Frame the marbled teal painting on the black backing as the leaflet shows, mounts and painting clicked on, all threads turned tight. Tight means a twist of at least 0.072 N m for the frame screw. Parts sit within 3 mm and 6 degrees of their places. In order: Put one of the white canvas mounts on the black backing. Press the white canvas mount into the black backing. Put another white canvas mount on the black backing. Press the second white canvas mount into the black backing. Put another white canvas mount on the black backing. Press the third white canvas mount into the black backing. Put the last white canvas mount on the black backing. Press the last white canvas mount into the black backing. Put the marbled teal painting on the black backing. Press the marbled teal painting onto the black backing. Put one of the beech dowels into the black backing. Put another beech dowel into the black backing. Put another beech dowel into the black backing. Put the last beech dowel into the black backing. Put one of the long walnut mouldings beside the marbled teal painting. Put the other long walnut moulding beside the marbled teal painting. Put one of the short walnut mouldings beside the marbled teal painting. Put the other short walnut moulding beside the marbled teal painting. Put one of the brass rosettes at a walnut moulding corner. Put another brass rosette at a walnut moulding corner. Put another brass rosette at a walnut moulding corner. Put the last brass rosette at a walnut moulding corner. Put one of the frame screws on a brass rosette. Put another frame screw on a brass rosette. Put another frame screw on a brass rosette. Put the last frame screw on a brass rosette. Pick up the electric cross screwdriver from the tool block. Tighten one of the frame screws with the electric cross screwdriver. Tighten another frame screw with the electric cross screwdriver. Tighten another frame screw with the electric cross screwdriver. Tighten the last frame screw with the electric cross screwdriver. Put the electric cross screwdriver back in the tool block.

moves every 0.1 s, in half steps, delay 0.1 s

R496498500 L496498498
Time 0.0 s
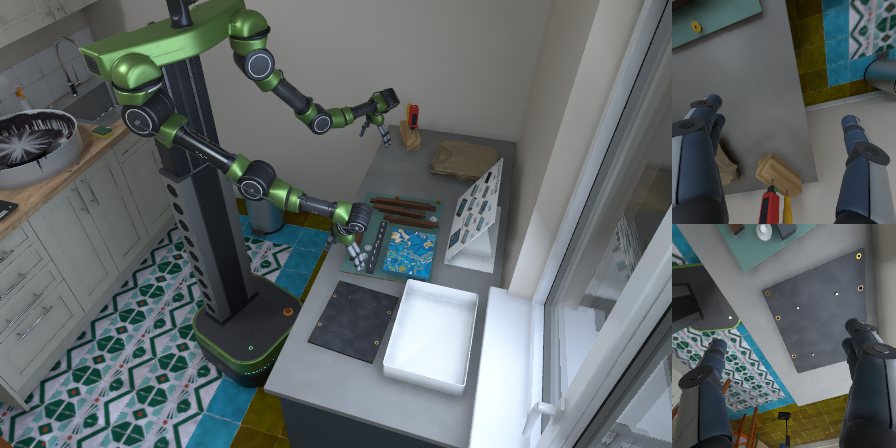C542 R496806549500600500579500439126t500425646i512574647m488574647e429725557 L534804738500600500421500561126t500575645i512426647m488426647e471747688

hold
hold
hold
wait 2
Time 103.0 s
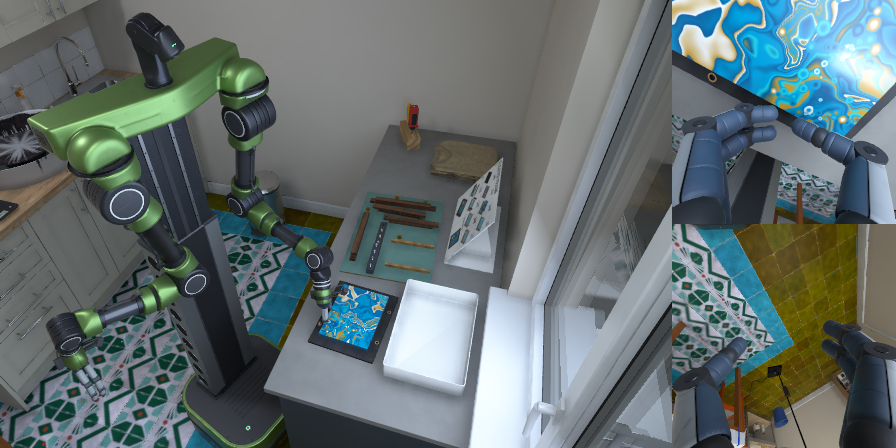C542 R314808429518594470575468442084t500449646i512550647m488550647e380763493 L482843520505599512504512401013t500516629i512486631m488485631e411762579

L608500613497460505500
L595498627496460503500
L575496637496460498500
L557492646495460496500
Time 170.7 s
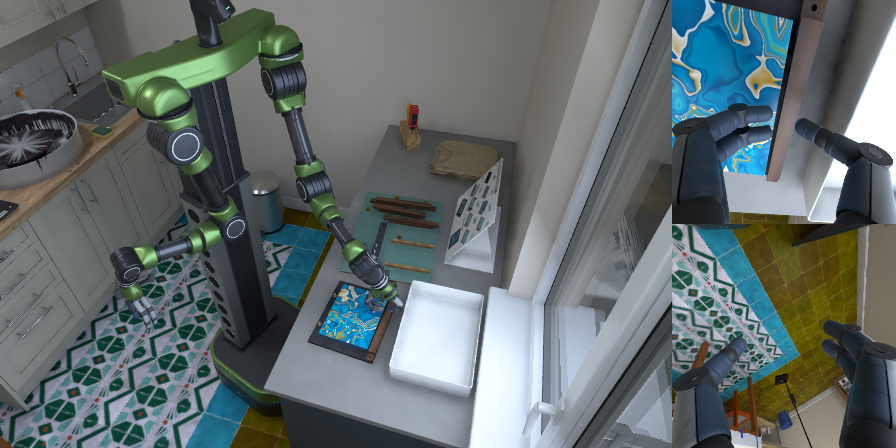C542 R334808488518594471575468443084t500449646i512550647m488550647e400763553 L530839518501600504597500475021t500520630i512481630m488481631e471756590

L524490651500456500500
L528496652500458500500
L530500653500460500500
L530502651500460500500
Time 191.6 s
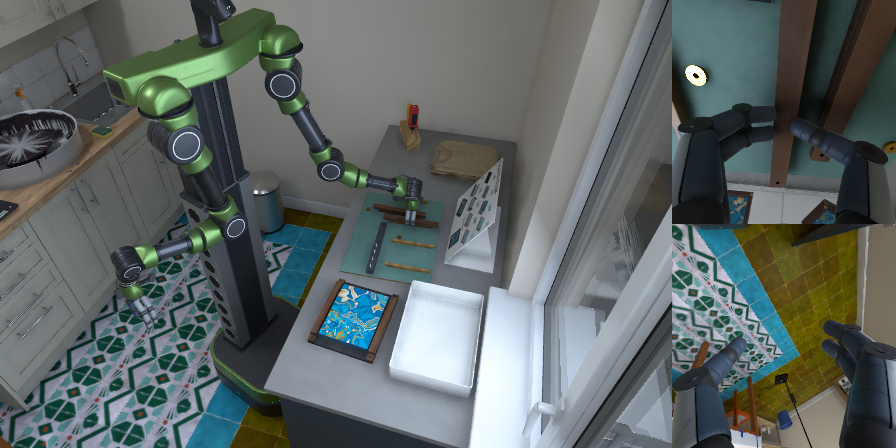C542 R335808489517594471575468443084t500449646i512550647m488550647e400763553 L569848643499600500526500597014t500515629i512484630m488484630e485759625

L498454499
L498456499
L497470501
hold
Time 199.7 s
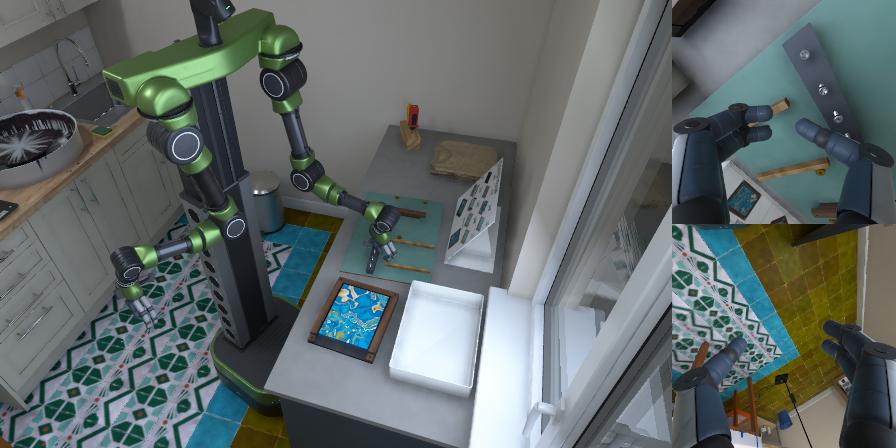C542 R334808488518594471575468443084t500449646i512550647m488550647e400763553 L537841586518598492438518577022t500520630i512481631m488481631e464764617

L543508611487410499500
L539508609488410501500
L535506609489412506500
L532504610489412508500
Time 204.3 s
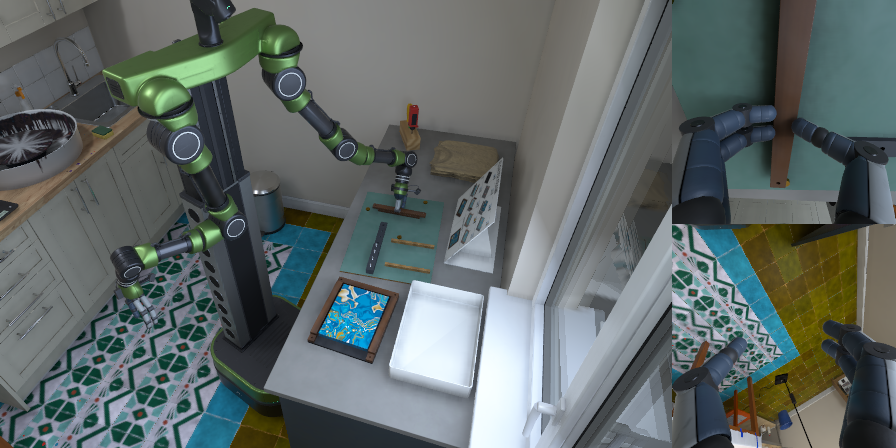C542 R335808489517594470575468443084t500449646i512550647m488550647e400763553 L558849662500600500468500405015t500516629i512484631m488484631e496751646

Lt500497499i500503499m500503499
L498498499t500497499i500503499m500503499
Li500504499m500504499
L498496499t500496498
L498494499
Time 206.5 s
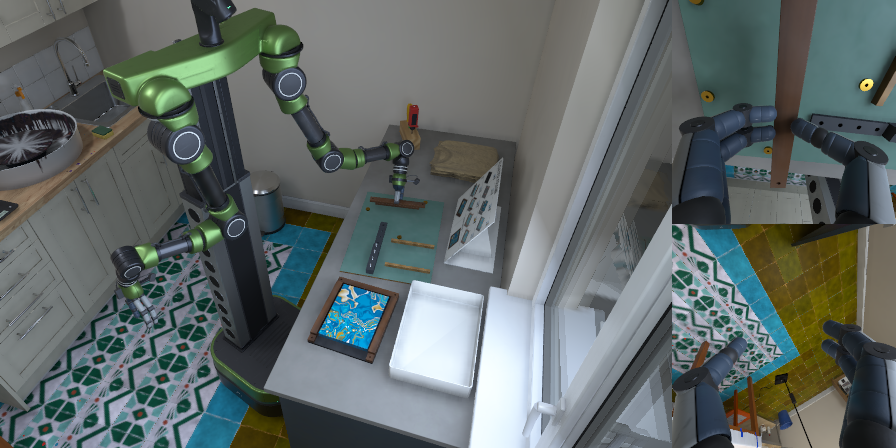C542 R335808489517594470575468443084t500449646i512550647m488550647e400763553 L553829654501600500483500401014t500516629i512484631m488484631e476762635

L442384413500456500500
L438386416500456500500
L441402415497460501500
L450422414497464501500
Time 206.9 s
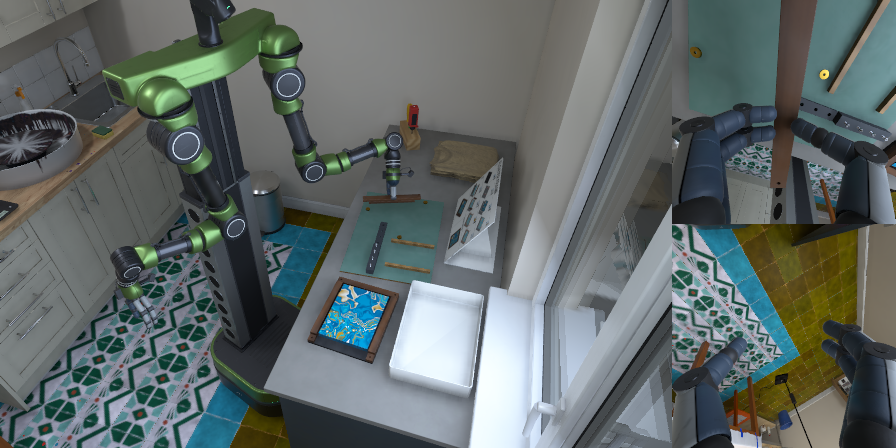C542 R335808489517594470575468443084t500449646i512550647m488550647e400763553 L545811640501600501507501400014t500516629i512484631m488484631e461765628

L465450437497476501500
L482472463
L492488485
hold
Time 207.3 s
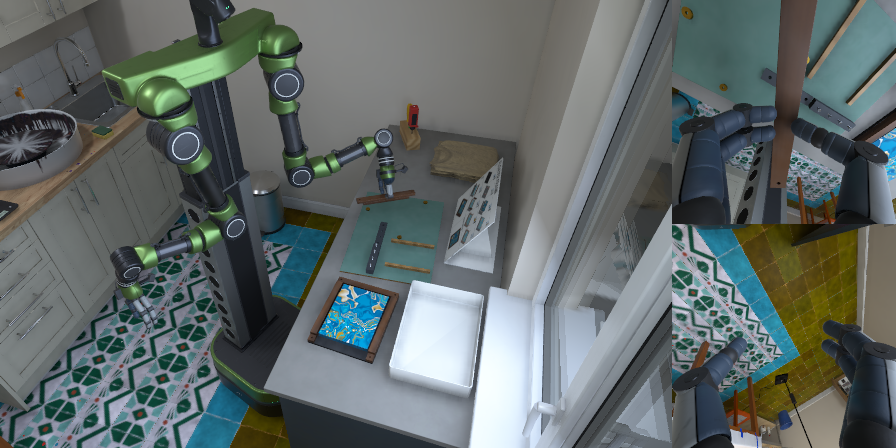C542 R334808488518594471575468443084t500449646i512550647m488550647e400763553 L539803631500600501520501402014t500516629i512484631m488484631e455765626

hold
hold
hold
R498508499e500508500 L497506501e500508500
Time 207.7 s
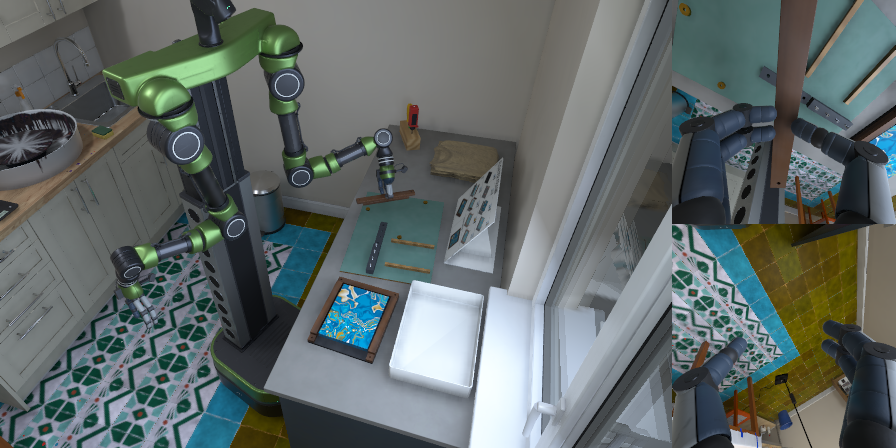C542 R335808489517594470575468443084t500449646i512550647m488550647e400763553 L539803631500600500520500402014t500516629i512484631m488484631e455765626

R498522499e500522500 L497520501e500522500
R497540501e500538500 L500538500e500538500
R499556502e502550501 L500554500e498550499
R499566502e502556501 L500566500e498556499
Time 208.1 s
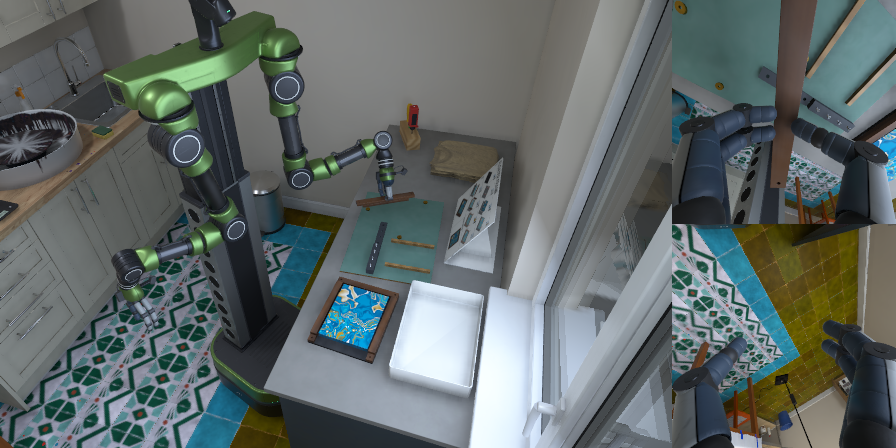C542 R334813489518594471575468443084t500449646i512550647m488550647e400767553 L539808631500600500520500402014t500516629i512484631m488484631e454770626

R500568500e502558501 L497568501e496558498
R498564499e500558500 L497564501e498558499
R498560499e500558500 L497558501e498558499
R497556501e500558500 L498554499e500558500
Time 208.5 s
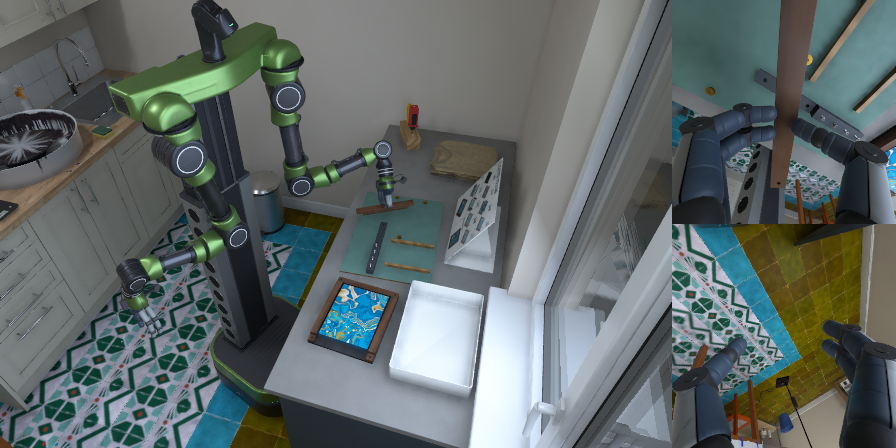C542 R335822489518594471575468443084t500449646i512550647m488550647e400774553 L539817631500600500520500402014t500516629i512484631m488484631e454777626

R497556501e500558500 L498554499e500558500
R497556501e500558500 L498556499e500558500
R498558499e500558500 L499556502e500558500
R498554499e500558500 L499554502e500558500
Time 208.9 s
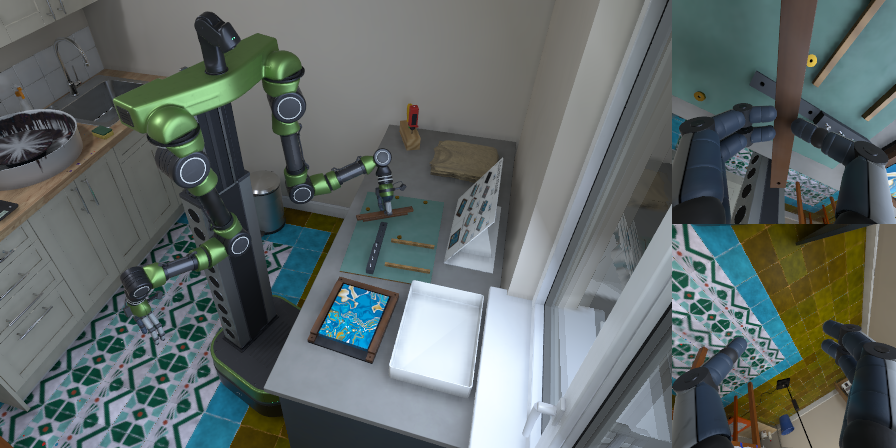C542 R334832489518594470575468443084t500449646i512550647m488550647e400785553 L539827630500600500520500402014t500516629i512484631m488484631e454788626

R500544500e498558499 L499542502e502558501
R499528502e498542499 L498526499e502542501
hold
hold
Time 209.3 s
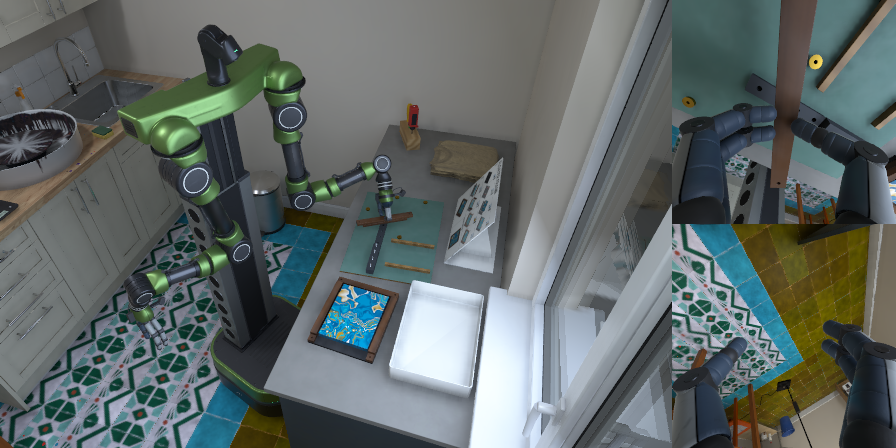C542 R335837489517594470575468443084t500449646i512550647m488550647e400792553 L539833630500600500520500402014t500516629i512484631m488484631e455795626

hold
hold
R498502499 L489496473500506500500
L480492440500512500500
L467490401500516500500
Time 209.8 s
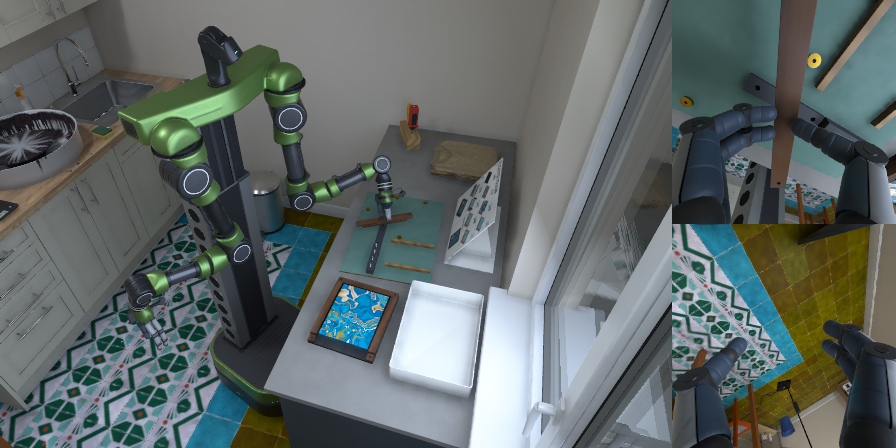C542 R335837489517594470575468443084t500449646i512550647m488550647e400793553 L538833627500600500518500402014t500516629i512484631m488484631e453795625

L459492377500516500500
L452494362500516500500
L450498357498516499500
L449500354498514499500
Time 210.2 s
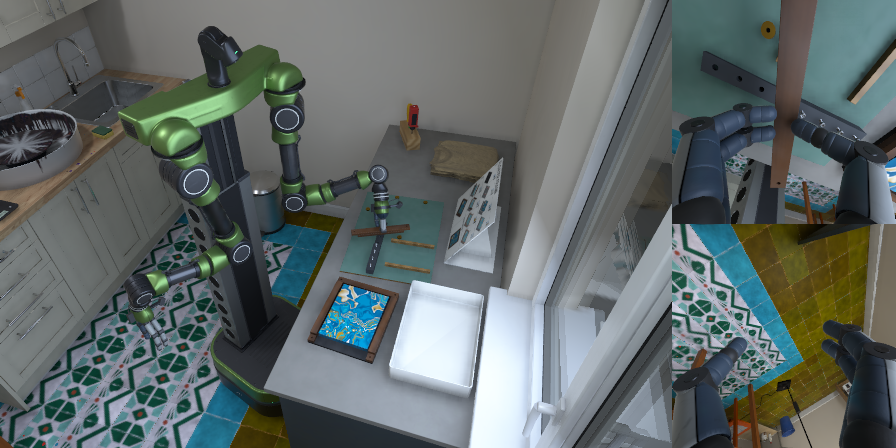C542 R334838488517594471575468443084t500449646i512550647m488550647e400793553 L533832610500600501510501400014t500516629i512484631m488484631e448795624

L451502355498514499500
L449502354497514501500
L451502355497514501500
L450504353497514501500
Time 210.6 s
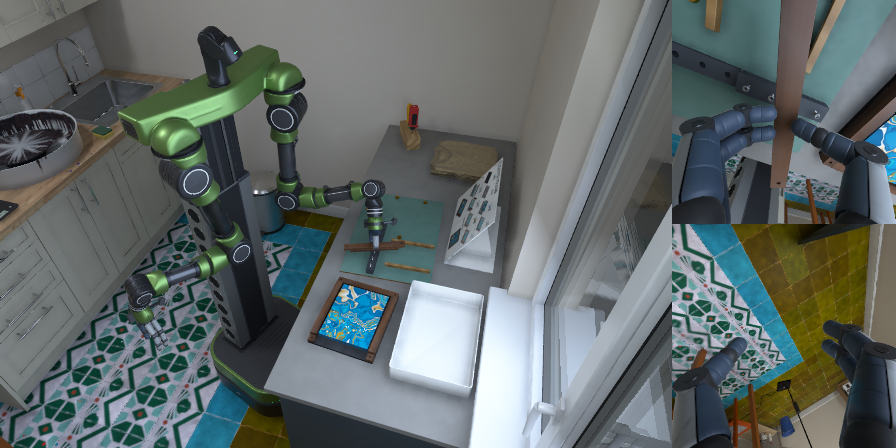C542 R334838488517594471575468443084t500449646i512550647m488550647e400793553 L525832588500600501502501400014t500516629i512484631m488485631e444795626

L450504353497514501500
L450504353498516499500
L452504354498516499500
L450506353497516501500
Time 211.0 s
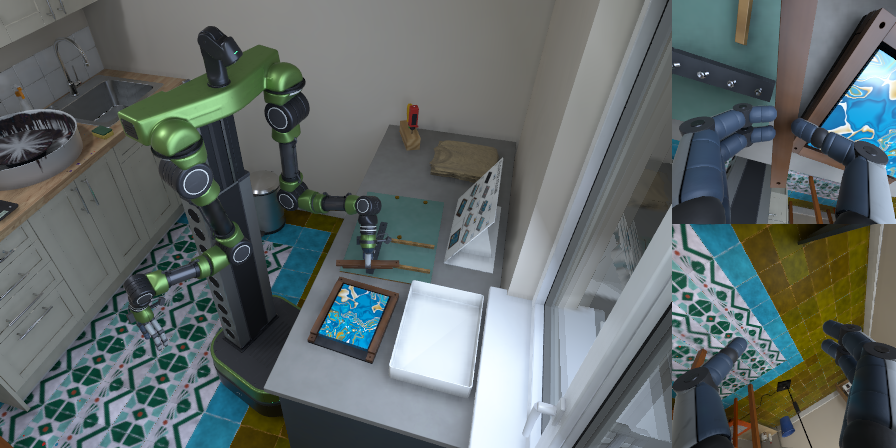C542 R334838488517594471575468443084t500449646i512550647m488550647e400793553 L517833562501600501493501400014t500516629i512484631m488485631e448795626

L452504354497516501500
L450504353497516501500
L450504353497516501500
L450504353497516501500
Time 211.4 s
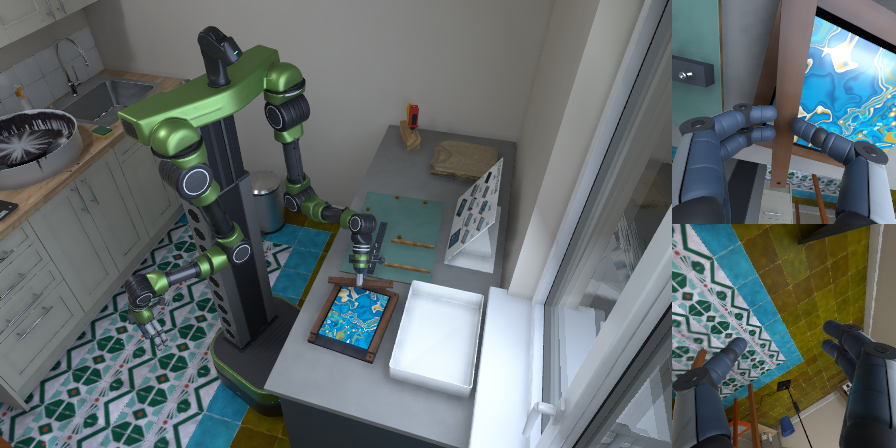C542 R334838488517594471575468443084t500449646i512550647m488550647e400793553 L509834539500600501484501401014t500516629i512484631m488485631e456795619

L450504353497514501500
L452502354498514499500
L452502354498514499500
L451502355498514499500
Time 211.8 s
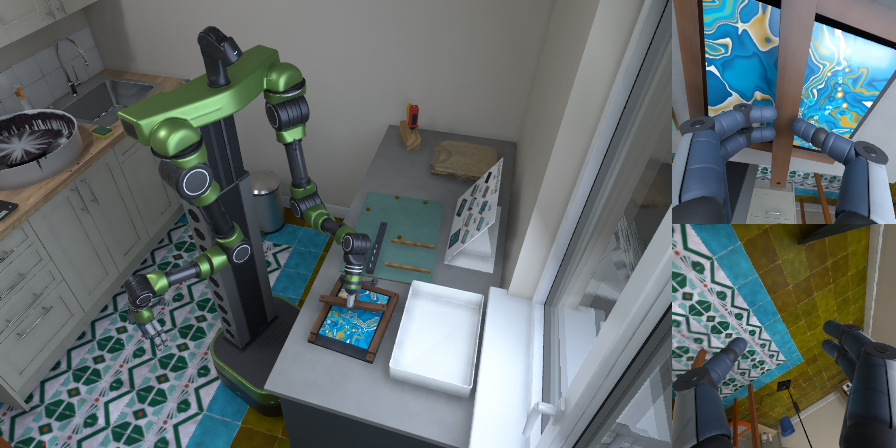C542 R334838488517594471575468443084t500449646i512550647m488550647e400793553 L502835516501600501477501403014t500516629i512484631m488484631e462793606

L449502354497514501500
L451504355497514501500
L454508359497516501500
L459512377498516499500
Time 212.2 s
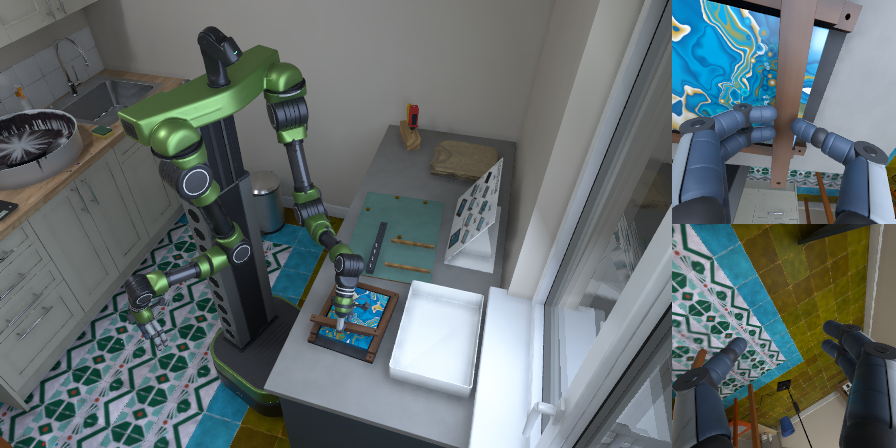C542 R334838488517594471575468443084t500449646i512550647m488550647e400793553 L494836494500600501469501405014t500516629i512484631m488485631e466787589

L467514401498516499500
L479510437
hold
L496500489
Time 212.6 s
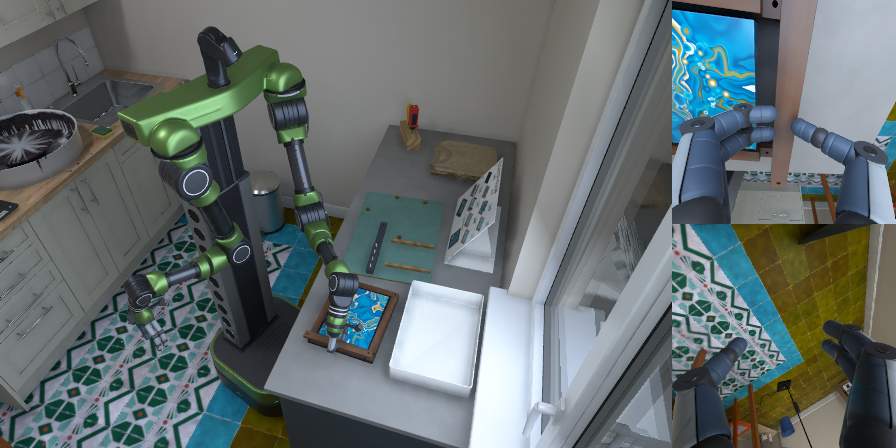C542 R334838488518594471575468443084t500449646i512550647m488550647e400793553 L490838481501600501463501407014t500516629i512484631m488485631e467782579

hold
hold
hold
hold
hold
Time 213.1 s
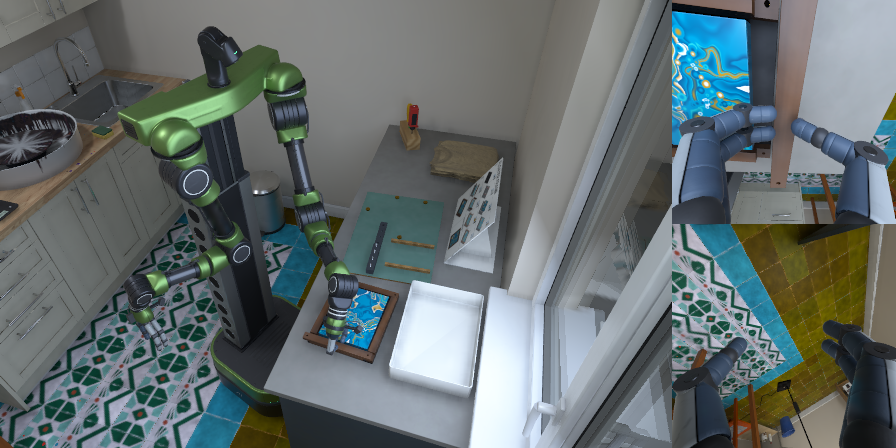C542 R334838488518594471575468443084t500449646i512550647m488550647e400793553 L489839480501600500462500407014t500516629i512484631m488485631e467782578

L501498503
L502498505
hold
hold
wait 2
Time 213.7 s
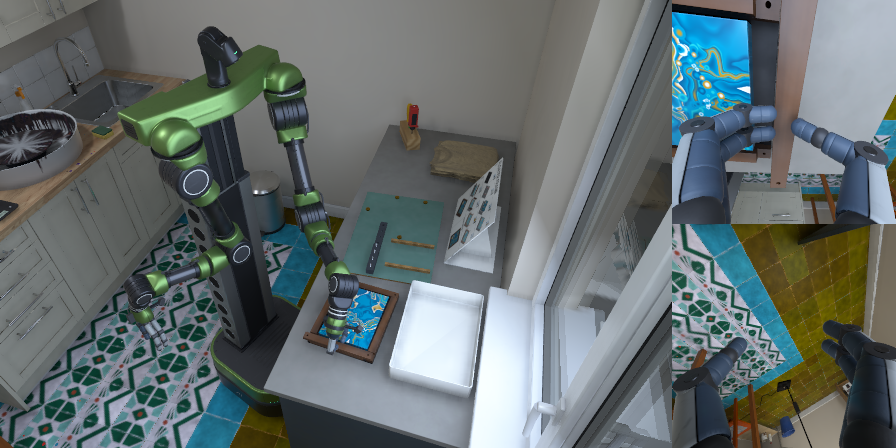C542 R334838488518594471575468443084t500449646i512550647m488550647e400793553 L490839481501600500463500407014t500516629i512484631m488485631e467782578

L505506518502500505500
L510514531503502508500
L512524541503502508500
L510530540503502508500
L506532529
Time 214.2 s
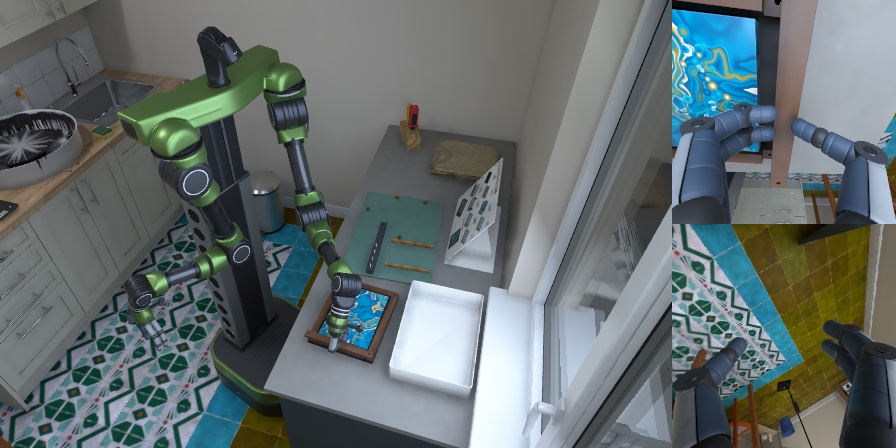C542 R334838488518594471575468443084t500449646i512550647m488550647e400793553 L491841485497600502462500408014t500516629i512484631m488485631e468783581

L504528515
L501522507
L503516504
L504508500
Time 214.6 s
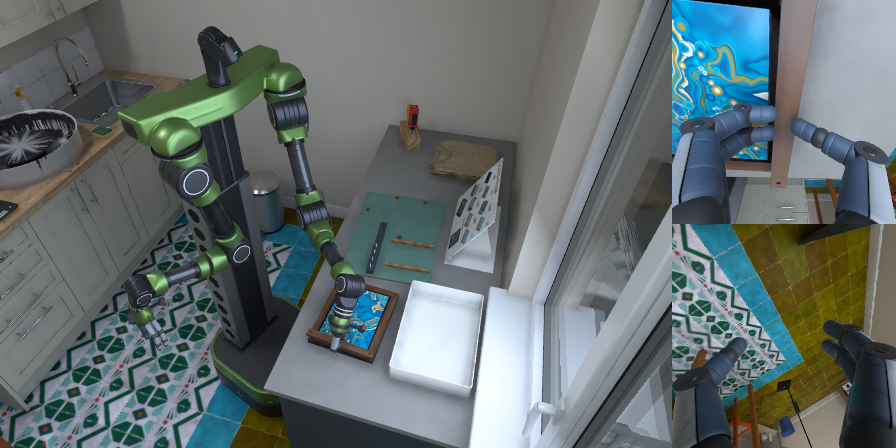C542 R334838488518594471575468443084t500449646i512550647m488550647e400793553 L492846487495600503462500408014t500516629i512484631m488485631e468783582

L504504500
L502502501
L501504503499500497500
L499508502496500494500
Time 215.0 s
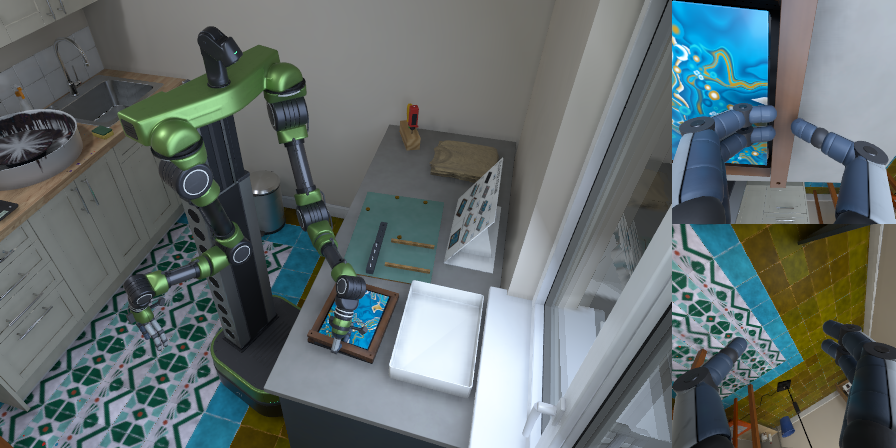C542 R334838488518594471575468443084t500449646i512550647m488550647e400793553 L492847487495600502462500408014t500516629i512484631m488485631e469783581

L498512504495500491500
L496510505
L497508507498500495500
hold
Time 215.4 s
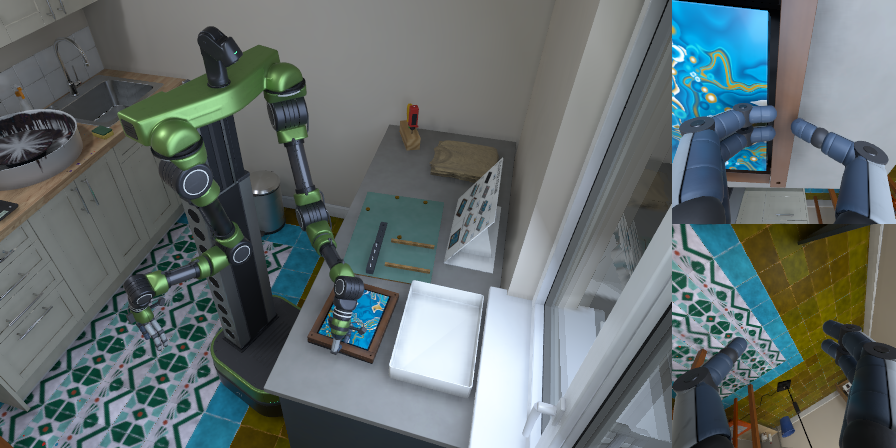C542 R334838488518594471575468443084t500449646i512550647m488550647e400793553 L492849487499600501462500408014t500516629i512484631m488485631e467784583

Li500506497m500506497
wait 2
Lt500497499i500503499m500503499
Lt500499500i500500501m500500501
Lt500502500i500498500m500498500
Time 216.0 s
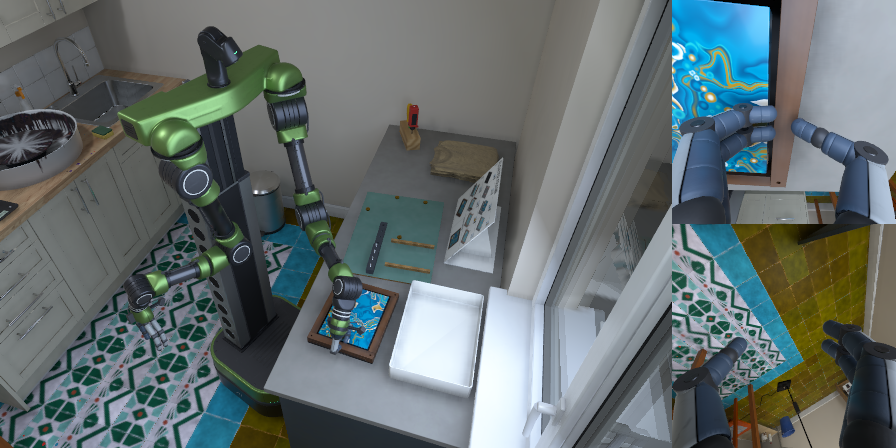C542 R334838488518594471575468443084t500449646i512550647m488550647e400793553 L492849487500600501462500408014t500516629i512485631m488485631e467784583

Lt500503500i500497500m500497500
hold
hold
Li500498500m500498500
hold
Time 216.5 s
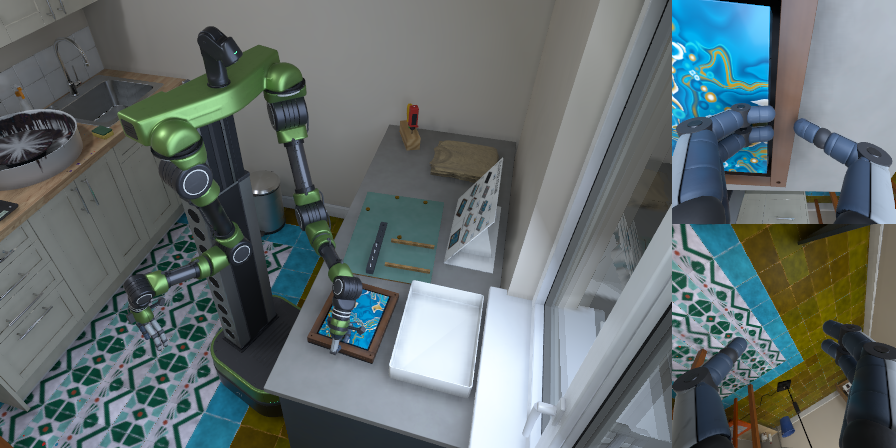C542 R334838488518594471575468443084t500449646i512550647m488550647e400793553 L492849487500600501462501408019t500519629i512482630m488482630e467784583

L499494502i500498501m500498501
L499482502i500498501m500498501
L499466502
L499454502i500500499m500500499
L501456503t500501500i500501499
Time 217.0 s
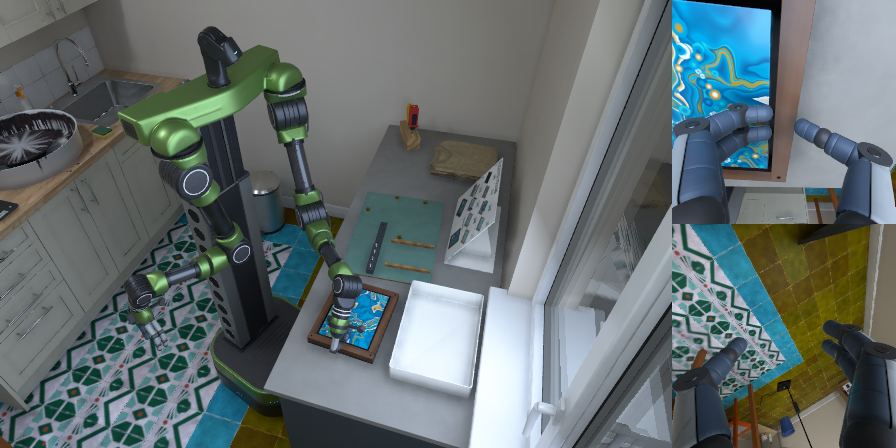C542 R334838488518594471575468443084t500449646i512550647m488550647e400793553 L492845487500600501462500408021t500519629i512481631m488481631e467784584

L501470503i500501500m500501500
hold
hold
hold
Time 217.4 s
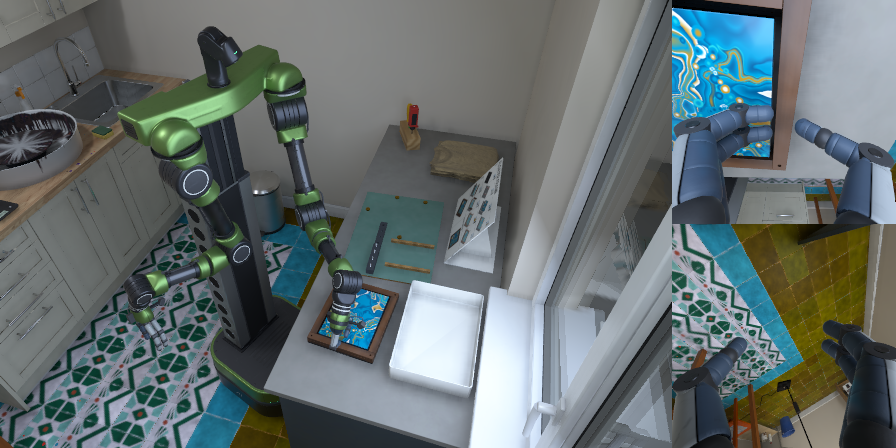C542 R334838488518594471575468443084t500449646i512550647m488550647e400793553 L492842487500600501462501408021t500520629i512482631m488481631e467785584

hold
L512498530498494499500i500499500m500499500
L528498562498486499500
L545500596500478500500
L557500618500474500500
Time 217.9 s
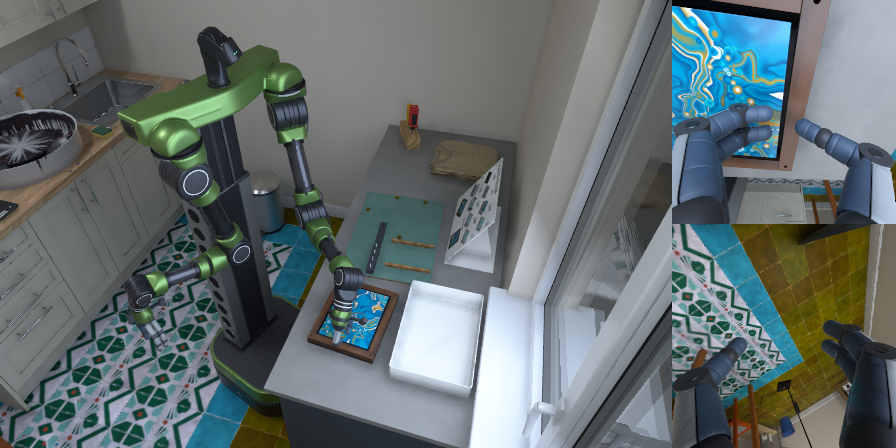C542 R334838488518594471575468443084t500449646i512550647m488550647e400793553 L496842494500600500467500406022t500520629i512481631m488481631e466787590

L565502630500472500500
L567502635500474500500
L566502637500474500500
L566500637500474500500
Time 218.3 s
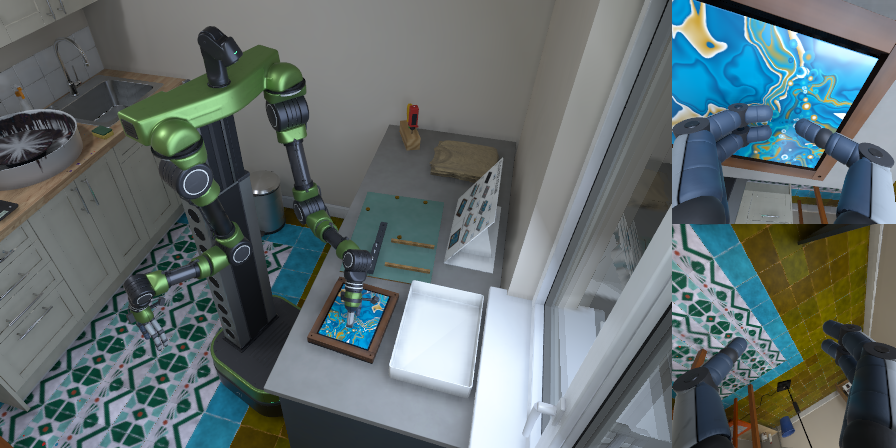C542 R334838488518594471575468443084t500449646i512550647m488550647e400793553 L505842512500600499479499402022t500520629i512481631m488481631e464791601

L566502637500474500500
L566502637503474499500
L566502637503476499500
L566502637503476499500
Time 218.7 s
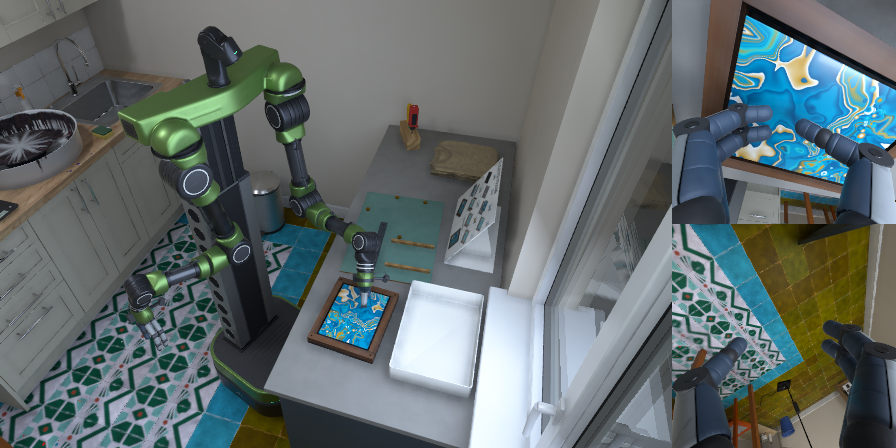C542 R334838488518594471575468443084t500449646i512550647m488550647e400793553 L515842533500600499493499400022t500520629i512481631m488481631e460794614

L566502637500476500500
L566500637501474498500
L566500637501474498500
L566502637503474499500
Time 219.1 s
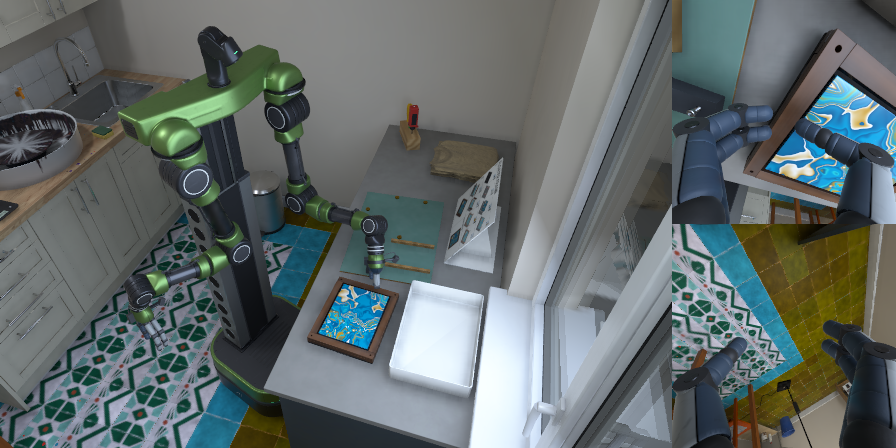C542 R334838488518594471575468443084t500449646i512550647m488550647e400793553 L526843554499600499506499400022t500520629i512481631m488481631e456795621

L569502636503474499500
L567502635502474501500
L569502636500474500500
L568502638501474498500
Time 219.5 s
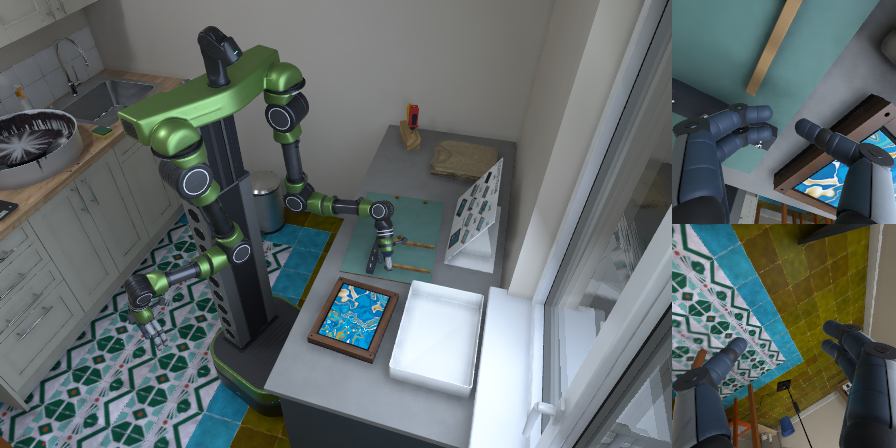C542 R334838488518594471575468443084t500449646i512550647m488550647e400793553 L537843575499600499520499402022t500520629i512481631m488481631e453795624

L568502638503474499500
L566502637503474499500
L566500637503474499500
L569500636503474499500
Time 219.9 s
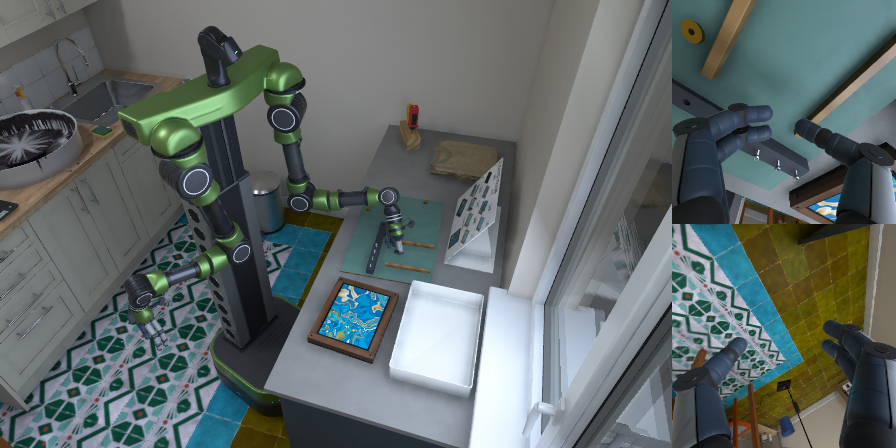C542 R334838488518594471575468443084t500449646i512550647m488550647e400793553 L547843596500600499534499406022t500520629i512481631m488481631e456795624

L569500636502474501500
L569502636502474501500
L566500637500474500500
L566500637501474498500
